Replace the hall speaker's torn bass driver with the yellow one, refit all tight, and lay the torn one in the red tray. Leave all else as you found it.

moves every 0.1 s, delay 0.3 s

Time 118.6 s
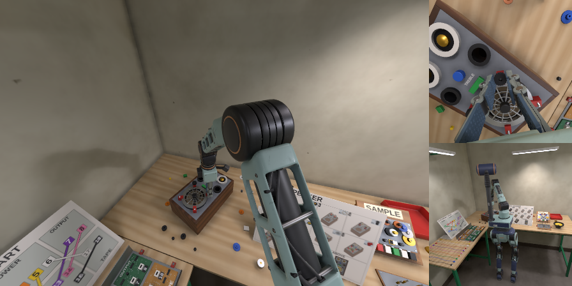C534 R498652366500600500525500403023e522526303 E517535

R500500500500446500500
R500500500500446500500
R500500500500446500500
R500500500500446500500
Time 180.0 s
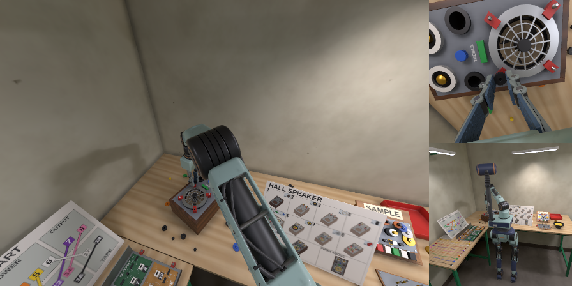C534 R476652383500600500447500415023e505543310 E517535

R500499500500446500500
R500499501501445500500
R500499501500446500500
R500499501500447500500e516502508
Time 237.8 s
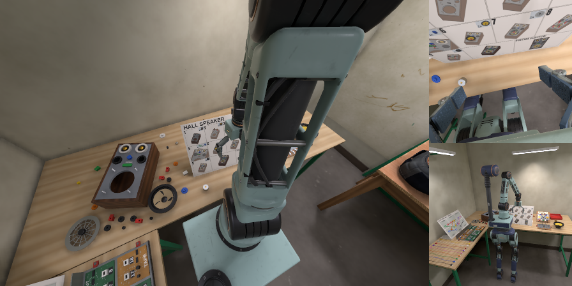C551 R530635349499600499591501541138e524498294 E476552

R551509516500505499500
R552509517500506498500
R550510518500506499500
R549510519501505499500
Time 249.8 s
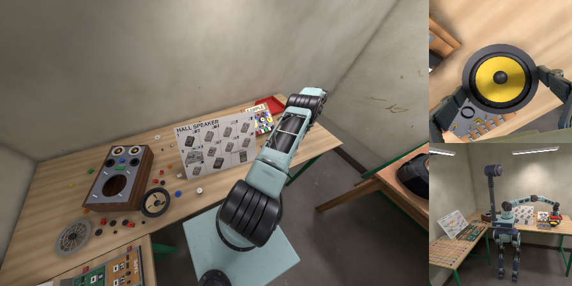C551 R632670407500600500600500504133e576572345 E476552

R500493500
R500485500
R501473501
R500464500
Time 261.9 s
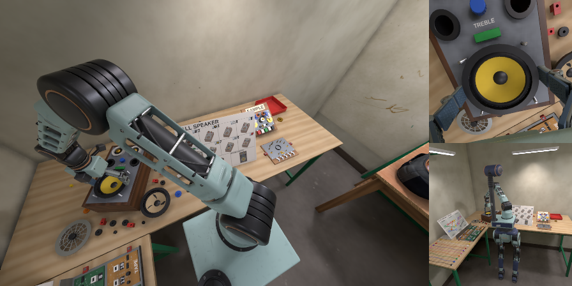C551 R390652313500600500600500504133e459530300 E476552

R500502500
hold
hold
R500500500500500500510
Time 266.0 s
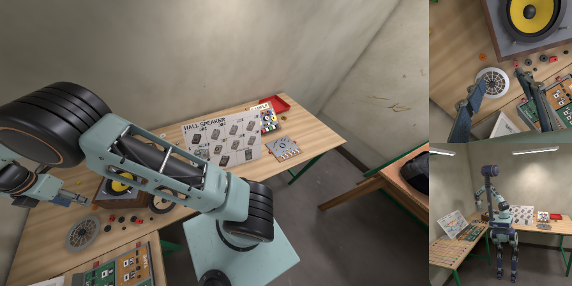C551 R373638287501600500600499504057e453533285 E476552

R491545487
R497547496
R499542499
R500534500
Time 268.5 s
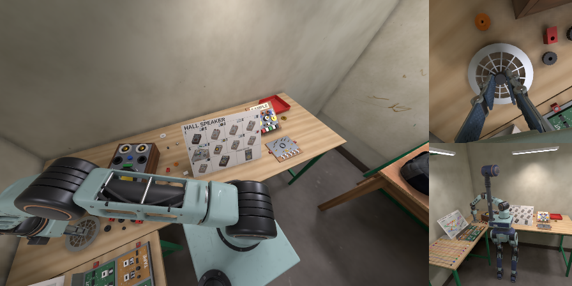C551 R362675269500600500600500504023e438562275 E476552

R500492500
R500483500
R500477500
R500475500
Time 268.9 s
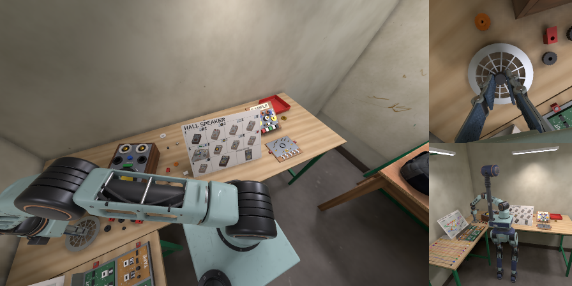C551 R362675269500600500600500504022e438562275 E476552

R500484500
R500494500
hold
hold
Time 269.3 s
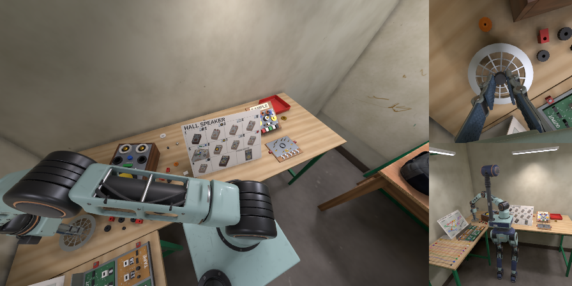C551 R362667269500600500600500504022e440556276 E476552

R500487500500499500500
R500474500500498500500
R500461500500497500500
R501457501500496499500
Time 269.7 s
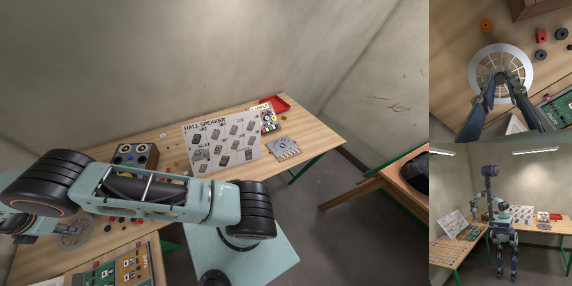C551 R362665269500600500600500504022e440556276 E476552

R503453504500495500500e510477507
R508456509500494500500
R517469522500494500500
R525486533500495499500
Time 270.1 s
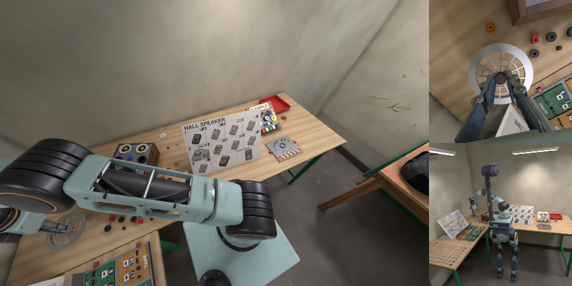C551 R362651269500600500600500508022e443548276 E476552

R529496539500495499500
R530498540500494499500
R531499541500494500500
R531500541500495500500
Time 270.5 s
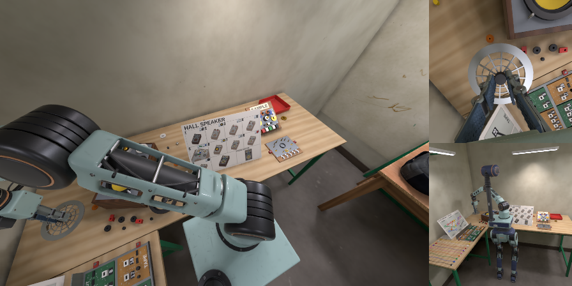C551 R367638276499600500599501516022e450536282 E476552

R531500539500495499500
R530500538500495499500
R529500538500495499500
R526501535500495500500
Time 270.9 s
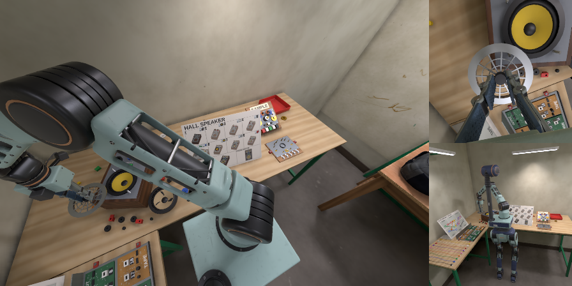C551 R382637296499600500597501525022e460526291 E476552

R521507527500496500500
R515512519
R507515510501499499500
R502513504
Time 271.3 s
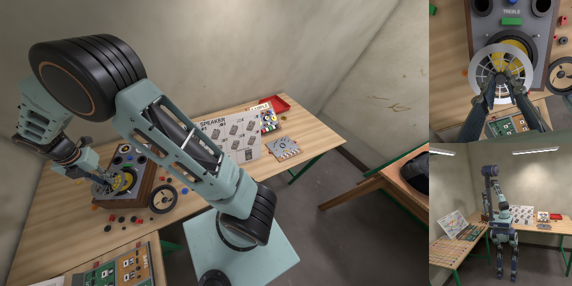C552 R394638312499600499595501533022e467521299 E476552

R500507500
R500502499
hold
R500500500
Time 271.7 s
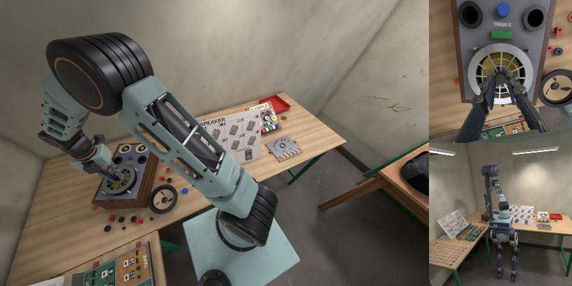C551 R398643317500600500594500535022e468522302 E476552

hold
R500502500
R500504500
R500504500
R500503500
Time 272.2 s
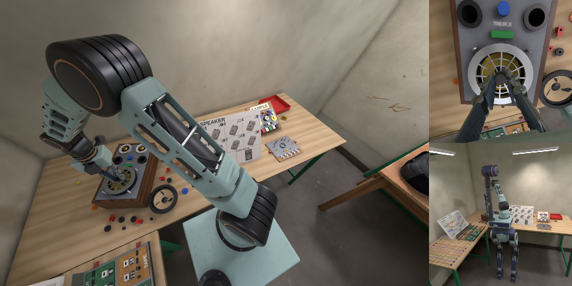C551 R398644317500600500594500535022e467523302 E476552

R500503500
R500504500
R500504500
R500503500
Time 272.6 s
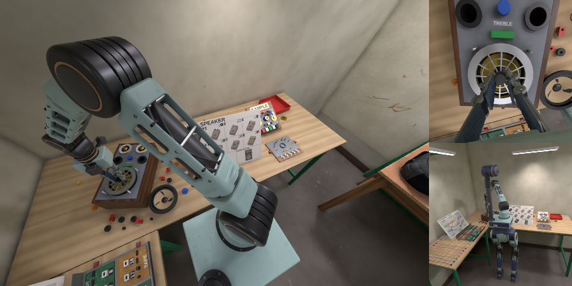C551 R398646317500600500594500535022e467523302 E476552

hold
hold
R501501500500500500510
R501501500500500500505
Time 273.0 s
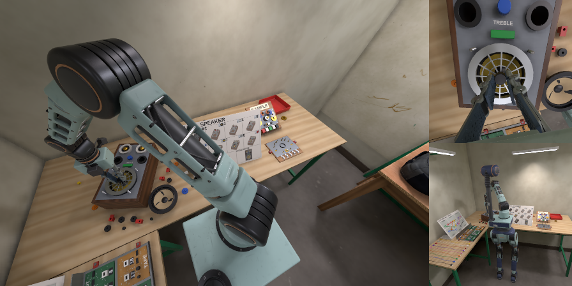C551 R398647317500600500594500535022e466524303 E476552

R500501500
hold
hold
hold
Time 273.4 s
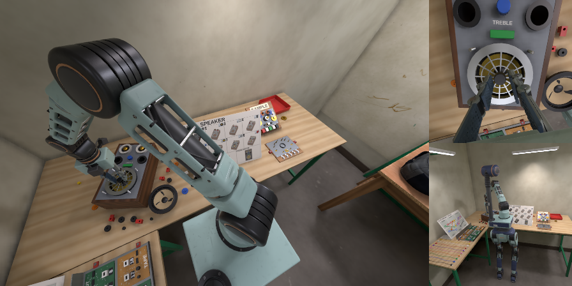C551 R398648317500600500594500535033e466524303 E476552

hold
hold
R500495499
R500485499
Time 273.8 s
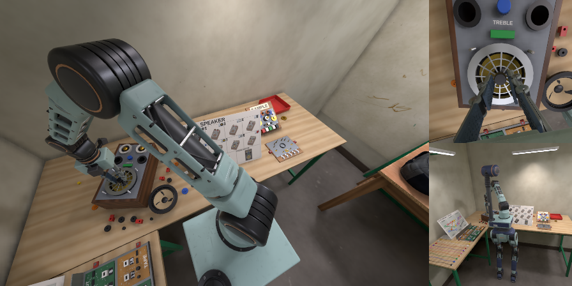C551 R398648317500600500594500535029e466524303 E476552

R498479492500501500500
R494478480500504500500
R490485466500506500500
R487493457500506500500
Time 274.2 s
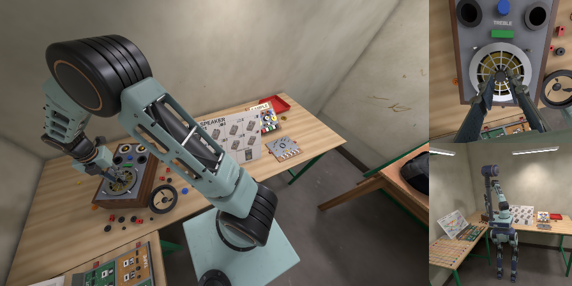C551 R398643317500600500594500534028e467523302 E476552

R486499453500507499500
R485500452500508499500
R486507454500507500500
R488519460499507500500
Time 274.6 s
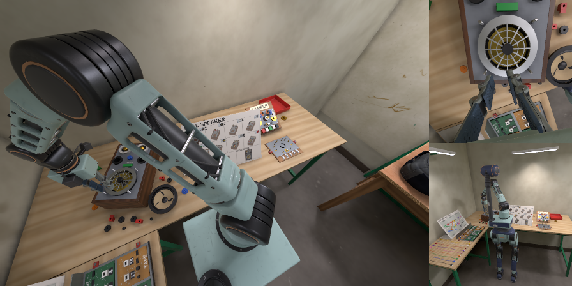C551 R393638301500600500596500526028e467520295 E476552

R491532472499507501500e482517491
R495543485500507501500e481520497
R499544496500507500500e482521499
R500541499500506500500
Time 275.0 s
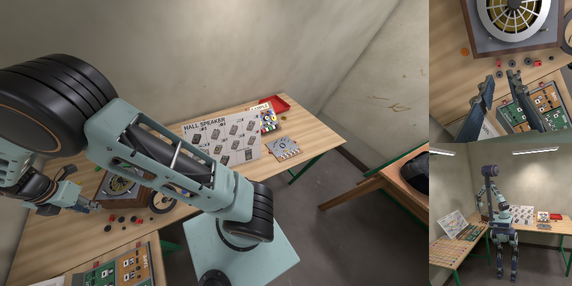C551 R388644283501600500599499515028e461523285 E476552

R500534500500505501500
R500527500
R501518500
R500508501
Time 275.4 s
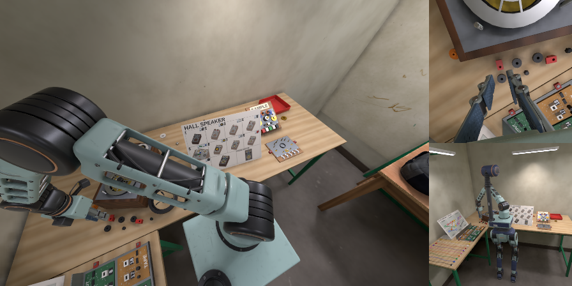C551 R387662280501600500600499506028e453532284 E476552

hold
R500499500500501500500
R500499500
hold
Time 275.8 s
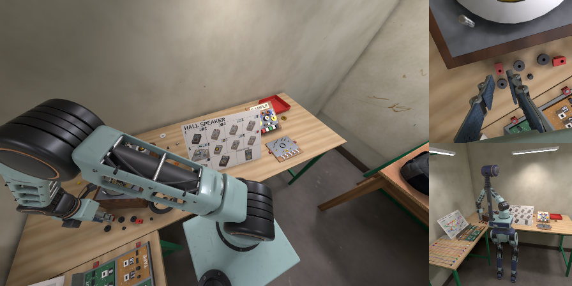C551 R387668280500600500600500504028e450537284 E476552

R500503500
R500508500500501500500
R500513500500502500500
R501515500
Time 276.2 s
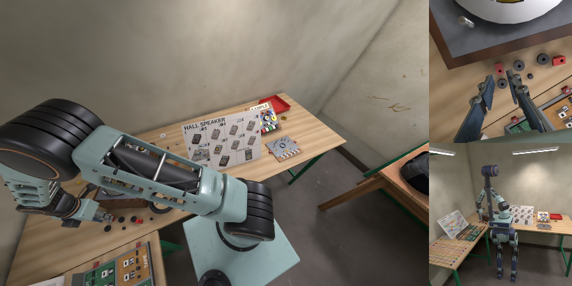C551 R387668281500600500600500503028e450537284 E476552

R501515500500501500500
R500512500
R500508500
hold
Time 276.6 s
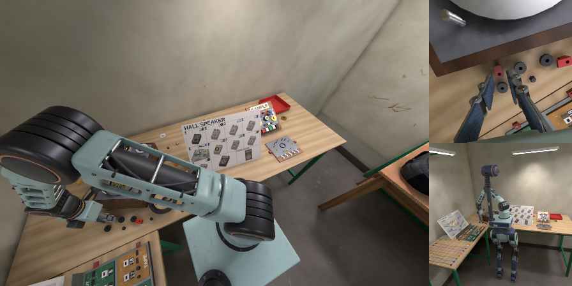C551 R388674280500600500600500501028e448539283 E476552

hold
hold
R500500500500500500484
hold
hold
